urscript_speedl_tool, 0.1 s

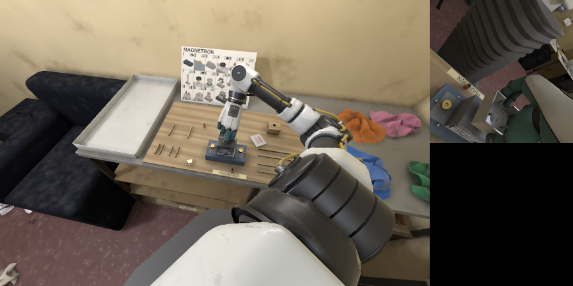R 52 515 422, -19 98 4, -19 0 -98, 49, tips 15 14 124, 24 78 125, 6 78 125, -10 42 56, -22 42 51. Base. Head -41 53. Camera 677, 0 80 60, 100 0 0

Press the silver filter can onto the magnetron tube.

speedl(in_tool([-0.003, 0.002, 0.002, -0.03, -0.13, 0.00]), a=5)
rq_move(166)
set_thumb([0.000, 0.000, 0.000])
set_index([0.000, 0.000, 0.000])
set_middle([0.000, 0.000, 0.000])
set_ring([0.000, 0.000, 0.000])
set_little([0.000, 0.000, 0.000])
set_base([0.000, 0.000, 0.00])
set_head([0.00, 0.00])
